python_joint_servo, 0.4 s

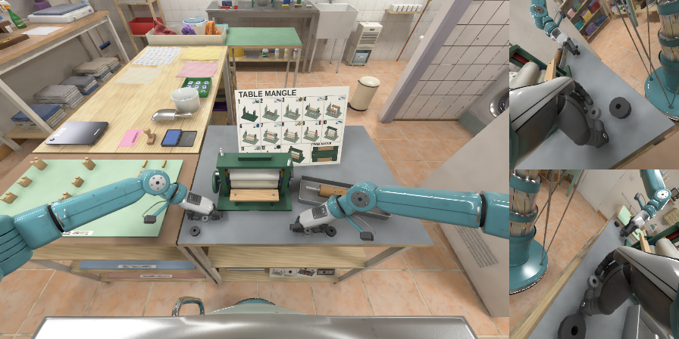R joints 64 52 -101 102 96 -34 -55, 353 -170 -3, 0 -1 -100, 1 100 -1, 20, tips 17 22 107, 17 72 108, 6 43 75. L joints 47 46 -72 91 92 -51 -62, 395 164 -3, 0 -1 -100, 1 100 -1, 23, tips 16 -21 107, 17 -73 108, 6 -43 74. Torso joints 403. Base. Head 0 50. Camera 116 0 595, 64 0 -77, 0 -100 0
right.servo_j([1.119, 0.915, -1.763, 1.777, 1.677, -0.588, -0.955])
right.gripper.move(0.020)
right.move_thumb(0.017, 0.022, 0.107)
right.move_index(0.017, 0.072, 0.108)
right.move_middle(0.006, 0.043, 0.075)
left.servo_j([0.821, 0.798, -1.258, 1.590, 1.599, -0.898, -1.075])
left.gripper.move(0.023)
left.move_thumb(0.016, -0.021, 0.107)
left.move_index(0.017, -0.073, 0.108)
left.move_middle(0.006, -0.043, 0.074)
torso.move(0.403)
base.move(0.000, 0.000, 0.000)
head.move(-0.001, 0.874)

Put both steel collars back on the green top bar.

right.servo_j([1.120, 0.916, -1.763, 1.778, 1.676, -0.588, -0.954])
right.gripper.move(0.013)
right.move_thumb(0.017, 0.027, 0.107)
right.move_index(0.017, 0.066, 0.108)
left.servo_j([0.822, 0.799, -1.258, 1.591, 1.598, -0.898, -1.074])
left.gripper.move(0.015)
left.move_thumb(0.017, -0.026, 0.107)
left.move_index(0.017, -0.067, 0.108)
head.move(-0.003, 0.874)
